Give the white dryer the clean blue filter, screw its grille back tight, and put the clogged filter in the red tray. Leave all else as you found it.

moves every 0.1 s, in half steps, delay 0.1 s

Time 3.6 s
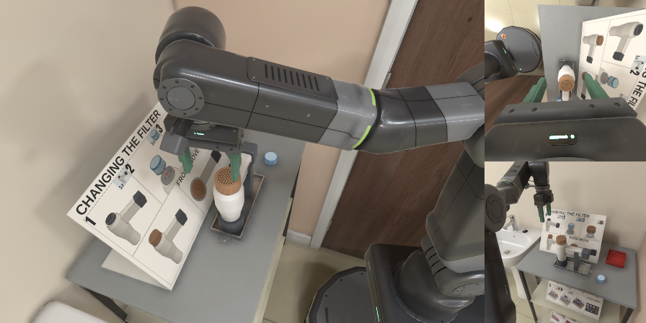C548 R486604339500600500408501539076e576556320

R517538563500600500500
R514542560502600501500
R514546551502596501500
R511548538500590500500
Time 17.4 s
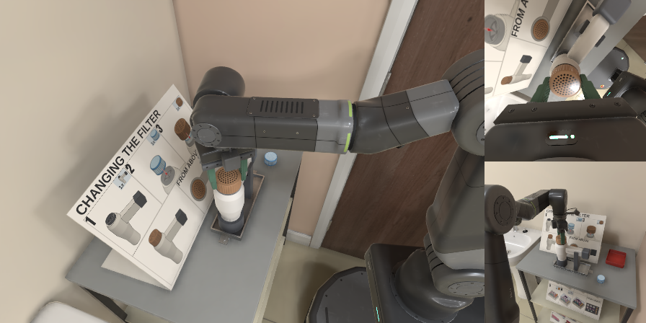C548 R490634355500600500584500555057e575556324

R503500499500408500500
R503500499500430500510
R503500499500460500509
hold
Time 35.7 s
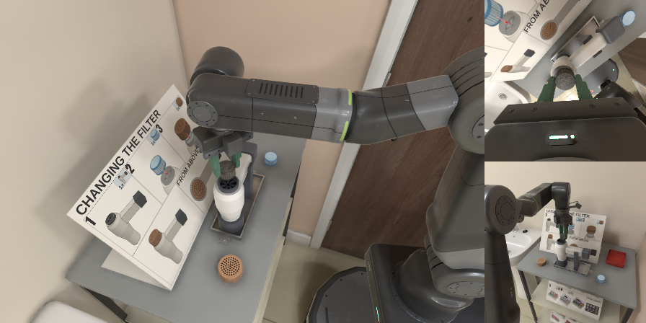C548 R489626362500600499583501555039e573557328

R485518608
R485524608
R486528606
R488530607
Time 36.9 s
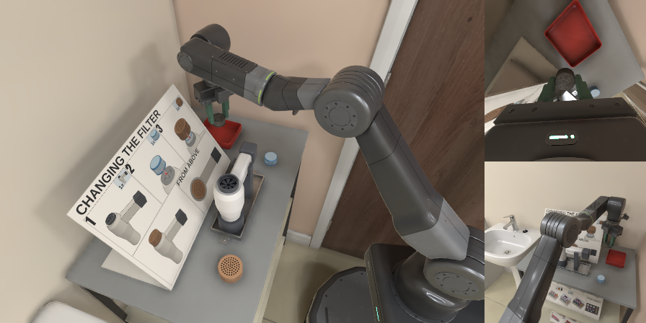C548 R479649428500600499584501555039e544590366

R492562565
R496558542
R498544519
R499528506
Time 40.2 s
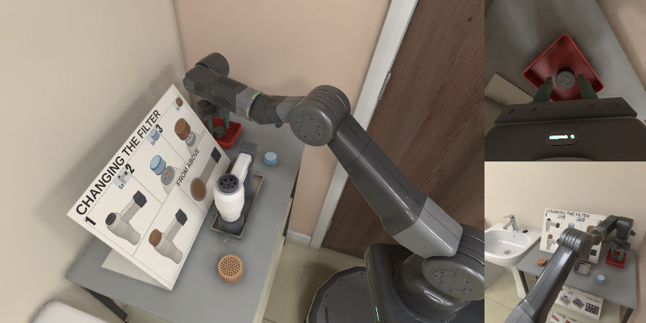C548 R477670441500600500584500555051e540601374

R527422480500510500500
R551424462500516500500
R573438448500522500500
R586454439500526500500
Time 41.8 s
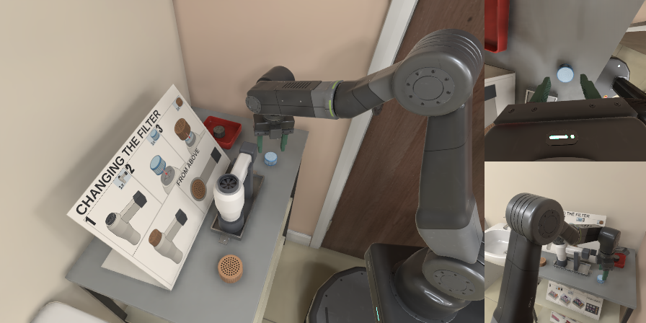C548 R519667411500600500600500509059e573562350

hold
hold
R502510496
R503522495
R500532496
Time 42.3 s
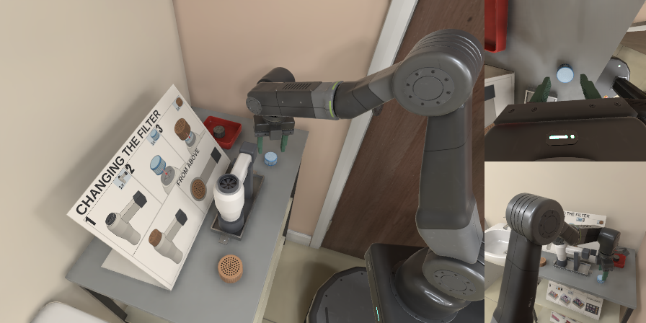C548 R520669410500600500600500509059e572563351

R501534498
R501530498
R502518496
R502506496
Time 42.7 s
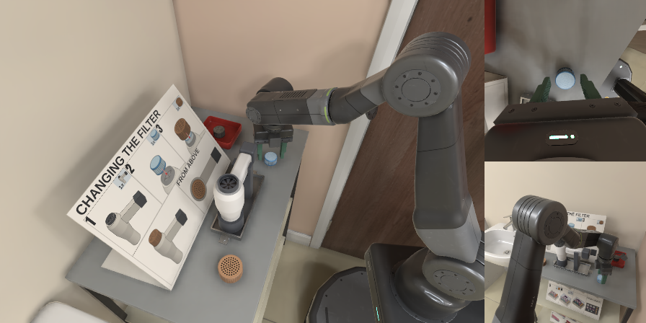C548 R519675410500600500600500509059e569565352

hold
hold
R501498498500500500468
hold
hold
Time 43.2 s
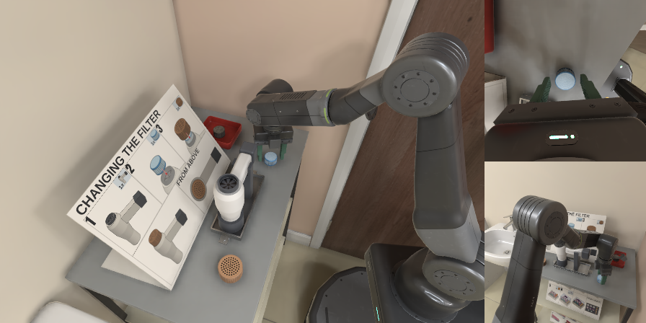C548 R519676410500600500600500509048e569565352

hold
hold
R503498499
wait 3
R501478498
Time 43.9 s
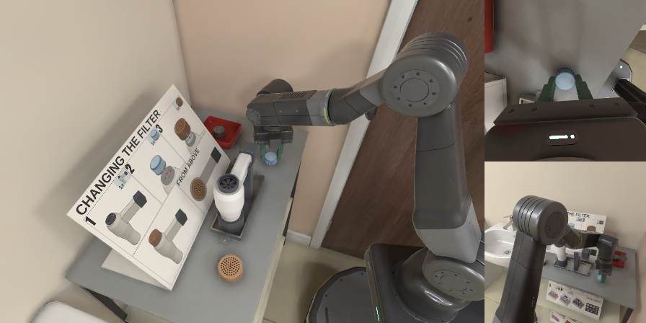C548 R519676410500600500600500509039e569565352

R501454498
R500426496
R500406491
R495394487
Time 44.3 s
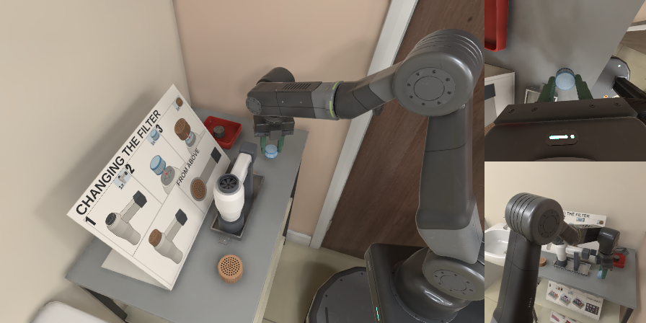C548 R519662410500600500600500509039e574561348

R493390481
R488392473
R483394466
R479402455
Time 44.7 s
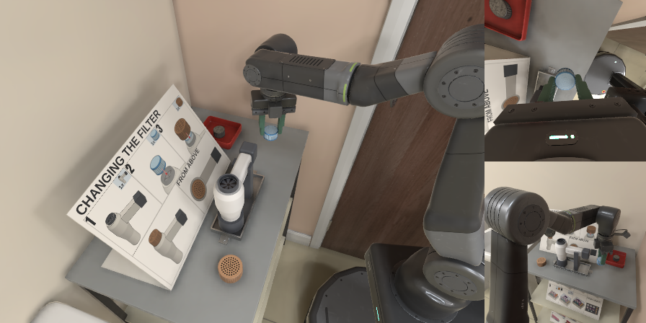C548 R516639405500600500600500509039e580557342

R473408445
R467418434
R462430425
R458444414
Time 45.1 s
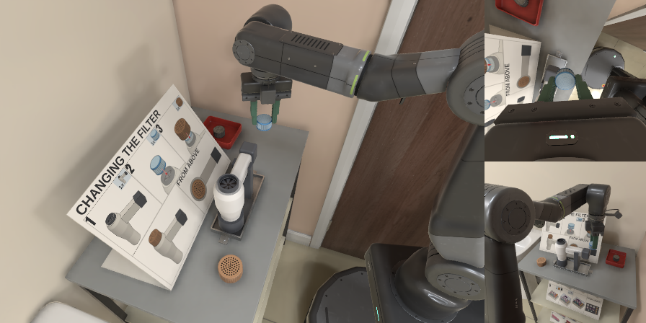C548 R509621391500600500600500509039e582555335

R454460408
R450478404
R448494403
R452510405
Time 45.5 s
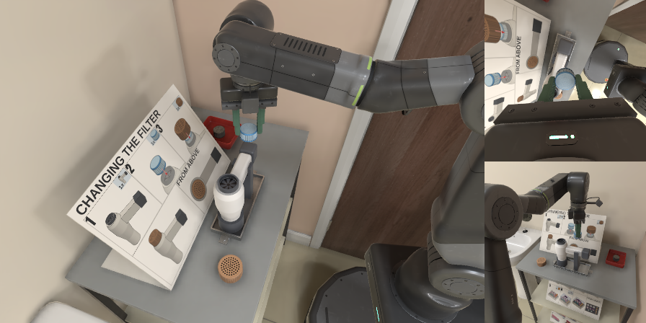C548 R499616372500600500600500509039e581554329

R455524411
R464536426
R474542446
R487536472
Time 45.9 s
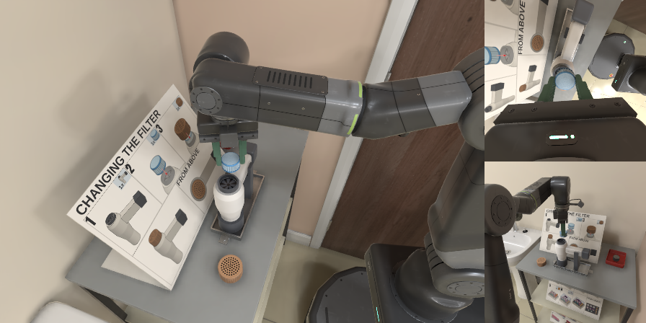C548 R491623356501600500600499509039e577555325

R496526489
R501512498
R503504499
hold
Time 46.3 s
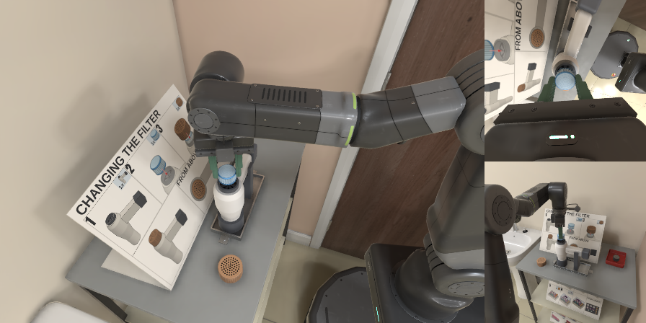C548 R490627354500600500600500509039e576556324

hold
hold
hold
R504498502
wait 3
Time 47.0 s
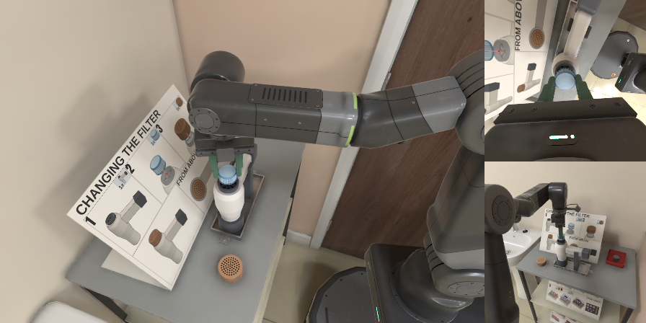C548 R490627355500600500600500509039e576556324

R503510499
R501522498
R501524498
R503518499
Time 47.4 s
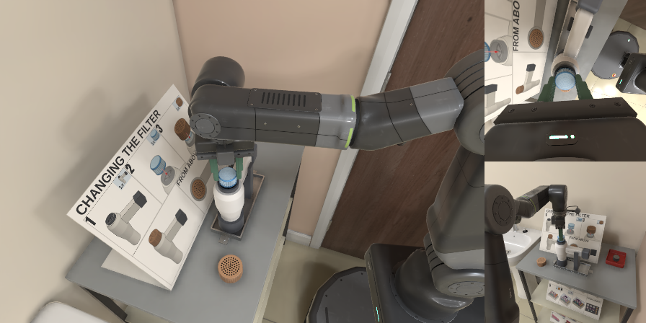C548 R490630355500600500600500509039e576556324

R503514499
R502512501
hold
R503502499
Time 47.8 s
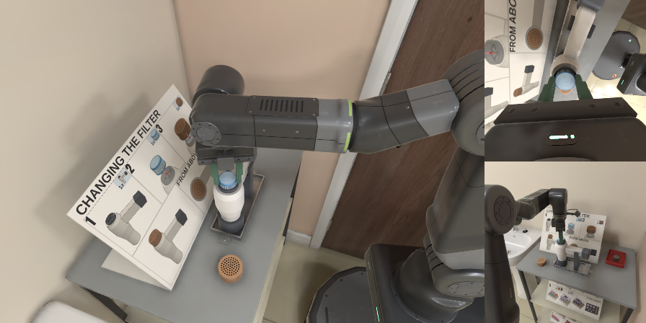C548 R490633355500600500600500509039e575556325

hold
hold
R503500499500500500519
hold
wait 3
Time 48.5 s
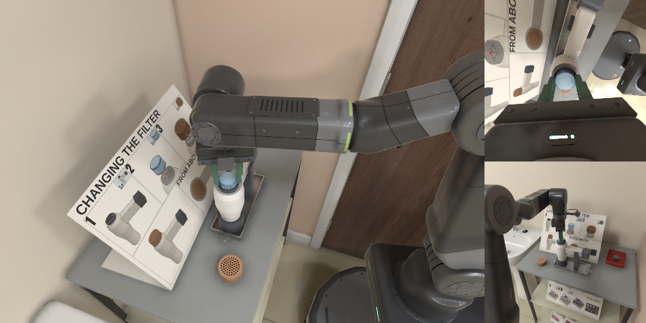C548 R490633355500600500600500509058e575556324

hold
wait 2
R501482498
R502468492500498500518
R503484470500486500500
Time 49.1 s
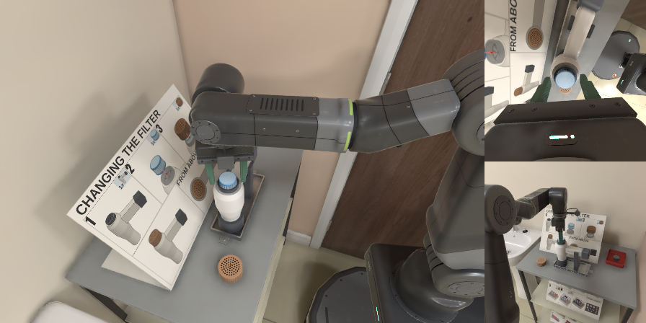C548 R490630354500600500600500510058e576556324

R504512444500472500500
R502542424500462500500
R504558416500456500500
R504572416499454502500
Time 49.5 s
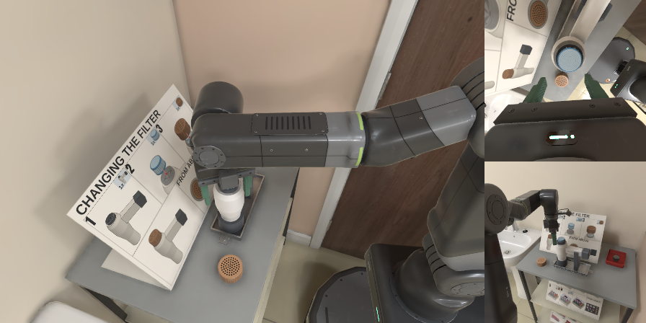C548 R490637340501600500594499535076e577555320

R504578420499454502500
R504586429500454500500
R503588442500456500500
R502582461499462502500
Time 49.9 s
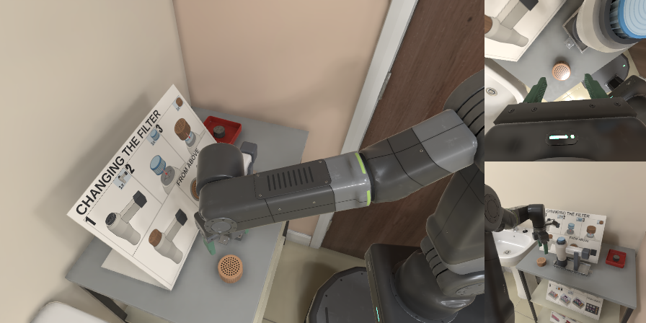C548 R490656324501600500577499564076e573557315

R501570478499470502500
R502552490500482500500
R504534497
R502514501
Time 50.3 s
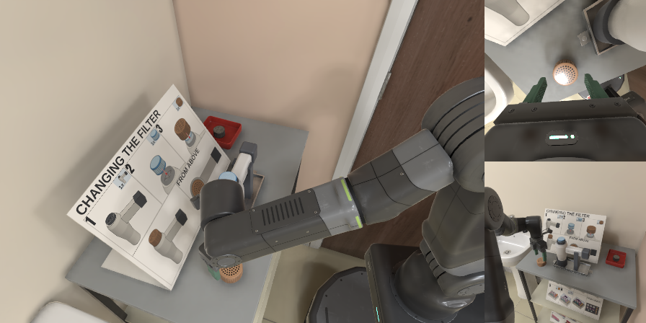C548 R491668321500600500566499575076e568559313

R502502501
hold
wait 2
R502512501
R501524503
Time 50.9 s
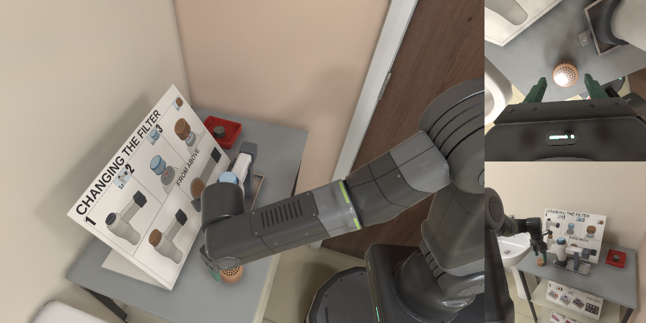C548 R490669321500600500567500574076e567559313

R501534503
R502534501
R503528499
R503516499
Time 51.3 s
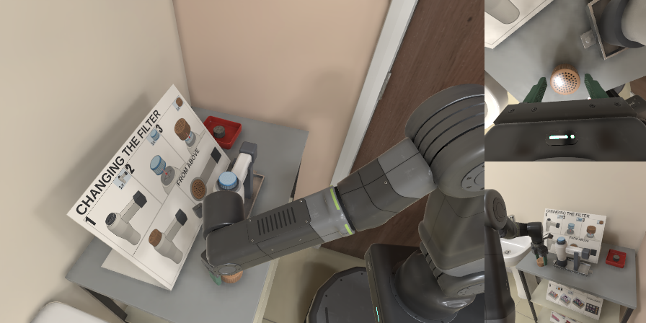C548 R490676322500600500567500574076e564561313

R502508501
R502502501
hold
R502498501499500502468
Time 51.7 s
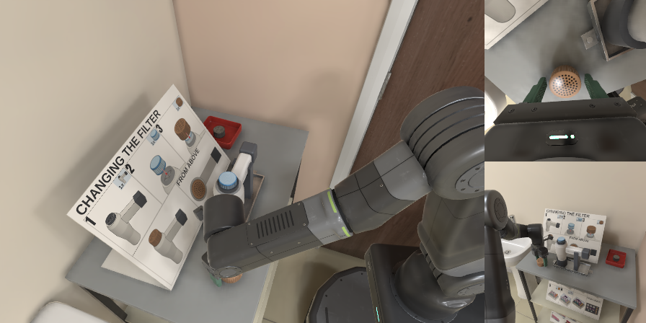C548 R490677322500600500567500574076e563562313

hold
hold
hold
R503498499
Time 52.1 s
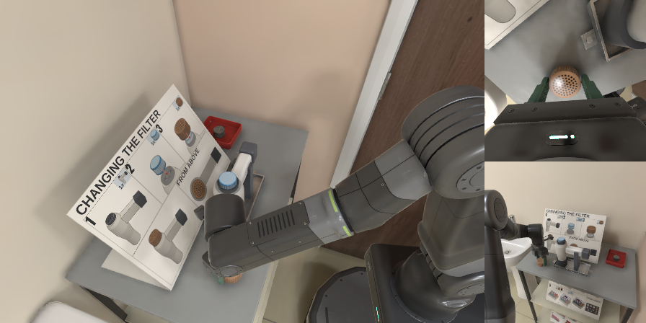C548 R490677322500600500567500574056e563562313

hold
hold
hold
R502478501
R502454501
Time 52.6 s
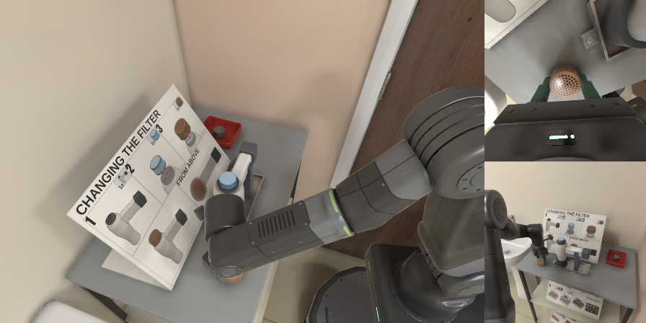C548 R491677322500600500567500574056e564561313

R503426504500494500500
R501406507501490498500
R500394513500486500500
R501390521498484499500
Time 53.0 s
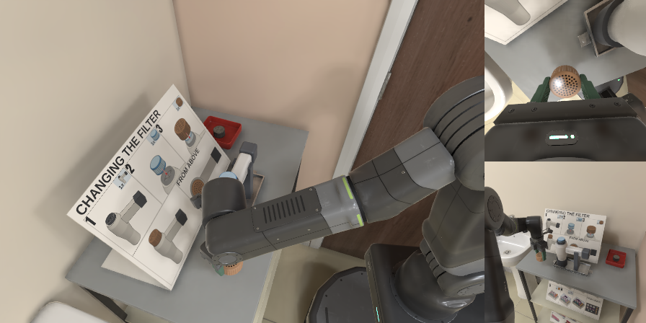C548 R490660323500600500563500578056e573557314

R502392529498482499500
R502396538500482500500
R501402551500484500500
R501410564500484500500
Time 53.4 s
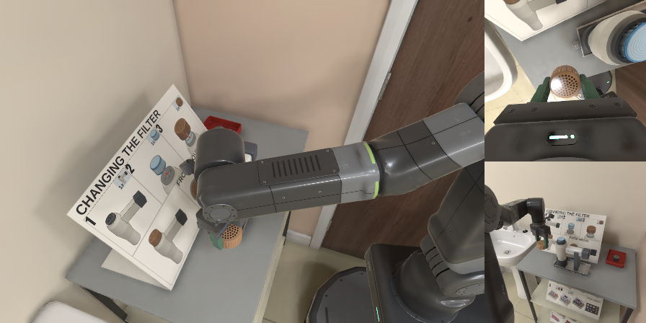C548 R490638330500600499552501585056e579554317

R500428580501484498500
R501446589503484499500
R499472583502484501500
R500492571500486500500
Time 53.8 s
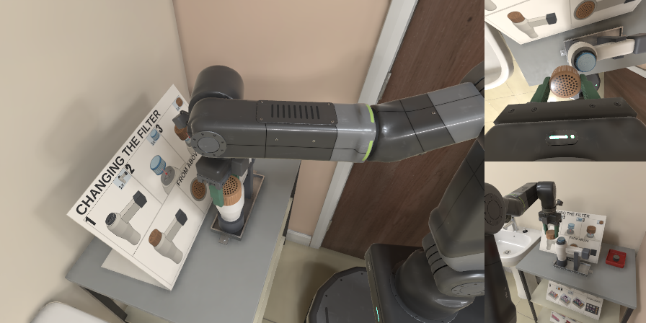C548 R490624347500600500542500591056e578555322

R501510545500490500500
R501516521502494501500
R502512505
hold
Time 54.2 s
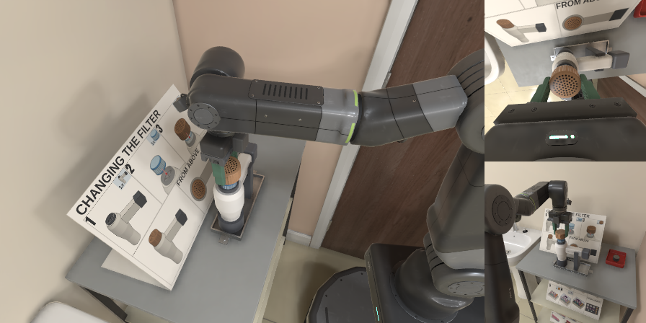C548 R490626355500600500536500593056e577556324

hold
hold
R504510497
R502522496
R501526498
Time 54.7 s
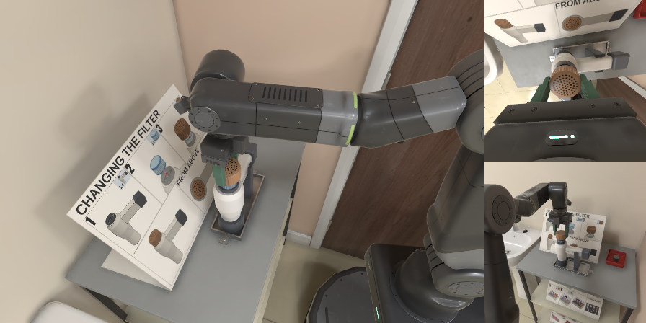C548 R490628355500600500536500593056e576556324

R501524498
R503518499
R503512499
hold
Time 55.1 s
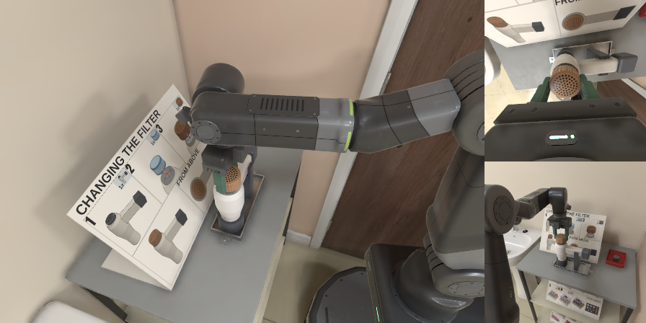C548 R490633355500600500536500593056e575556324

hold
R503500499
hold
R503500499500504500500
R503500499500526500500
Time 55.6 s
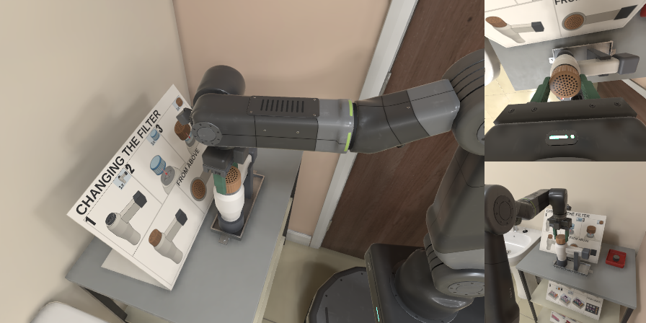C548 R490633355500600500536500593056e576556324

R503500499500552500500
R503500499500580500500
R503500499500600500500
R503500499500610500500
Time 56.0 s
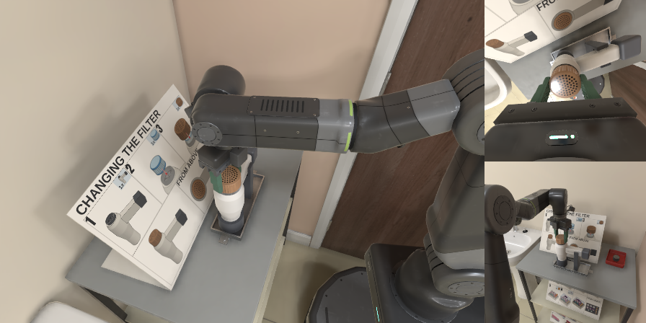C548 R490633355500600500573500568056e576556324

R501500498498614499500
R501500498498614499500
R501500498500612500500
R504500497500612500500
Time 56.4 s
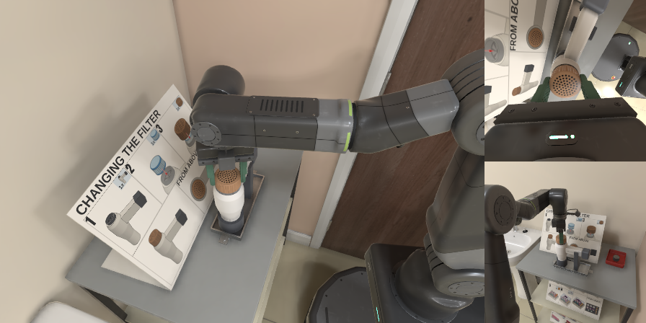C548 R490633355500600500600500492056e575556324

R503500499500614500500
R501500498500614500500
R501500498500614500500
R501500498499612502500
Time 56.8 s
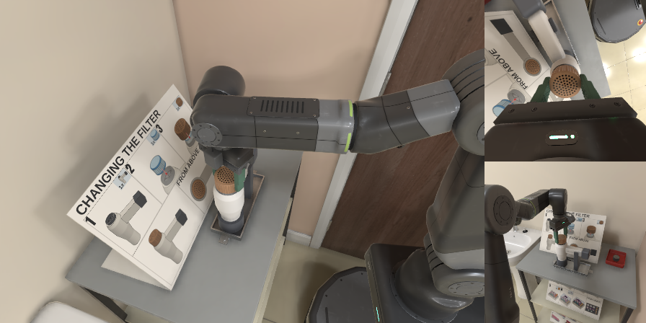C548 R490633355500600500561500421056e575556324

R503500499499612502500
R501500498499614502500
R500500500500614500500
R500500500500612500500
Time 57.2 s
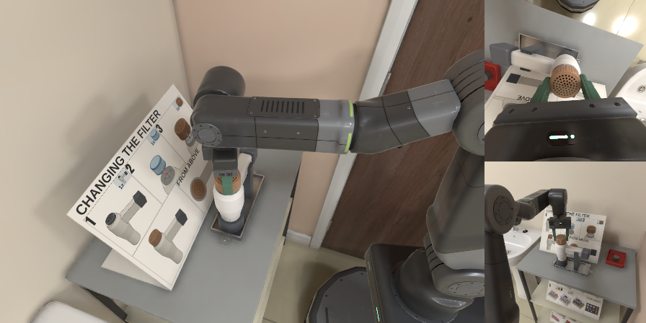C548 R490633355500600500482500402056e575556324

R502500501499612502500
R503500499499614502500
R503500499500614500500
R503500499500612500500
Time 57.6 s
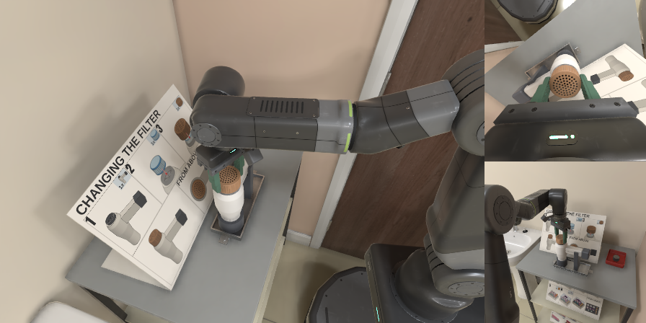C548 R490633354500600500415500447056e575556324

R502500501500612500500
R504500502500614500500
R504500500500614500500
R504500500500614500500
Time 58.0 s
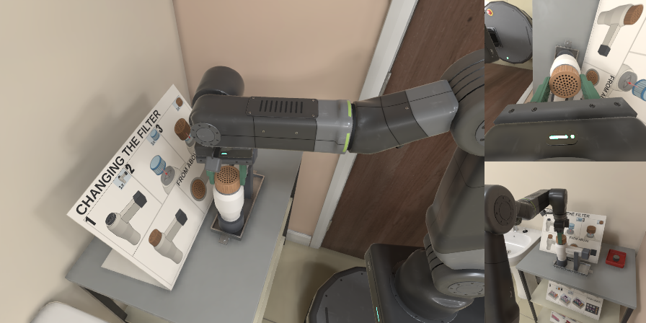C548 R490633354500600500404500527056e575556324

R504500500500612500500
R504500500500612500500
R504500500500610500500
R502500501501592498500
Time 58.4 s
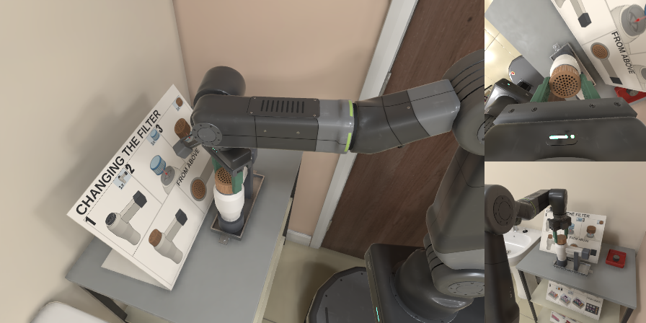C548 R490633354499600500454500589056e576556324

R502500501501570498510
R503500499501538498500
R504500500500514500500
hold
